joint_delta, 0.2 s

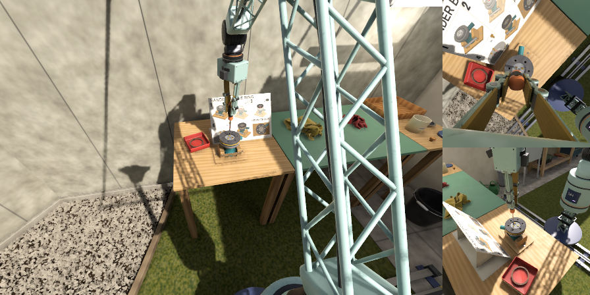R joints 0 35 90 0 56 60, 850 -4 315, 0 0 -100, -87 -50 0, 31. Torso joints 162. Base. Camera 62 194 778, 73 -14 -67, -19 -98 0

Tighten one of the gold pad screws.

R500500499500501295470 B500500500
